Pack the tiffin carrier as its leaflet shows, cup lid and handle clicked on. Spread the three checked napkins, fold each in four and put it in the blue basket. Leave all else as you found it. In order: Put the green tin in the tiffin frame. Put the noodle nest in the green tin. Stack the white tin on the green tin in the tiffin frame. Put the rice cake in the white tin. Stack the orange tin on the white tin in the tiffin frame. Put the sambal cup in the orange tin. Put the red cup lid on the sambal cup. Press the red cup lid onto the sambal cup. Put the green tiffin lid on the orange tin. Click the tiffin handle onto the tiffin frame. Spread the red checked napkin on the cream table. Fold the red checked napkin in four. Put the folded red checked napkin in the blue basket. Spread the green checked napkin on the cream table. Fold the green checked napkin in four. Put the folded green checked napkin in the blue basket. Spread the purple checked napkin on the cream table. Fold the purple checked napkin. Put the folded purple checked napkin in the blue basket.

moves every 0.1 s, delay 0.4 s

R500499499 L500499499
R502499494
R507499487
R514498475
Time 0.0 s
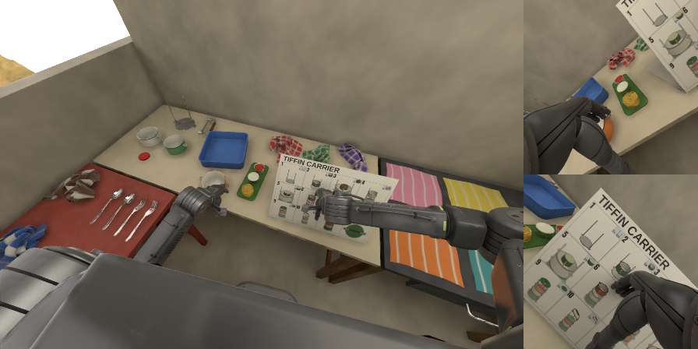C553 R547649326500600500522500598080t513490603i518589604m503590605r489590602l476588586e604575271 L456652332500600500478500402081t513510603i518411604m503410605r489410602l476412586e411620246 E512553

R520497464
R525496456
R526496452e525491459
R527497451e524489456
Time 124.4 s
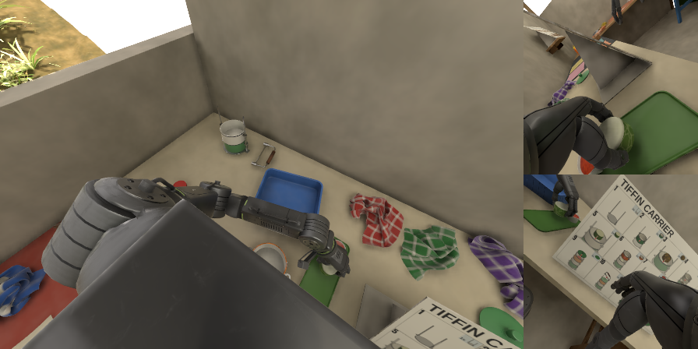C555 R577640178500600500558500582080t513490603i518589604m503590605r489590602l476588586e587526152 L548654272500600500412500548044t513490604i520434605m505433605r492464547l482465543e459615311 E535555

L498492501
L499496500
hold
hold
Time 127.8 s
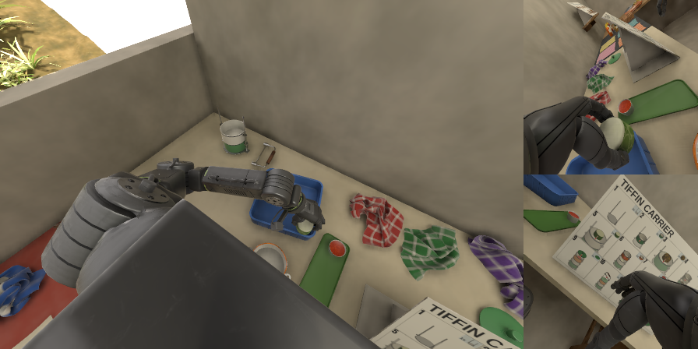C555 R577640178500600500558500582080t513490603i518589604m503590605r489590602l476588586e587526152 L526631300501600500401501512044t513491604i520435605m505433605r491465550l482466545e432601322 E535555

L468498531500490500500
L468499531501490500500
L468499531501490500500
L468498531501491500500
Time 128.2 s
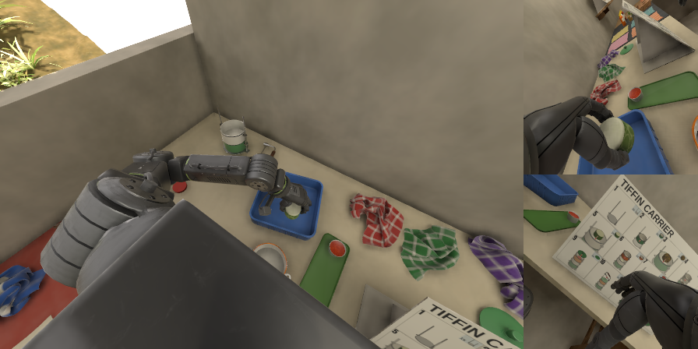C555 R577640178500600500558500582080t513490603i518589604m503590605r489590602l476588586e587526152 L517627310501600499400501499044t513491605i520435605m505433605r491465550l482466545e420593323 E535555

L468498530500491501500
L468498531500490501500
L469499531500490500500
L469499531500490500500
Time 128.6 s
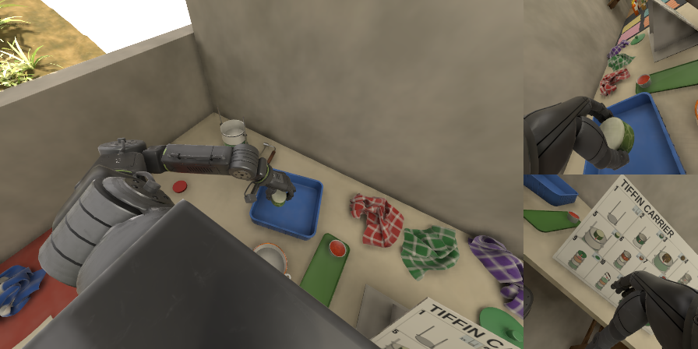C555 R577640178500600500558500582080t513490603i518589604m503590605r489590602l476588586e587526152 L506627321501600500401501488044t513491605i520435605m505433605r491465550l482466545e408582322 E535555

L469498531501490500500
L468498530500490500500
L468498531500490500500
L468498531500490500500
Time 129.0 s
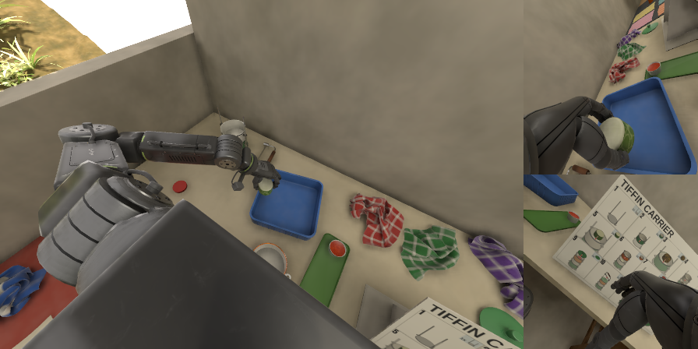C555 R578640178500600500558500582080t513490603i518589604m503590605r489590602l476588586e588526152 L495627333501600500403500475044t513491605i520435605m505433605r491465550l482466545e400569320 E535555

L468498531501490501500
L468499531501490501500
L469499530500491500500
L469498530500491500500
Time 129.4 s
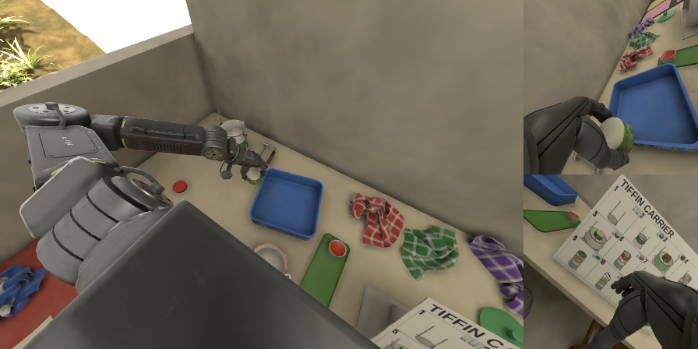C555 R578640178500600500558500582080t513490603i518589604m503590605r489590602l476588586e588526152 L486626342501600500406501466044t513491605i520435605m505433605r491465550l482466545e396556318 E535555

L468498531500490500500
L468498531501490500500
L468498531501490500500
L468498531500490501500
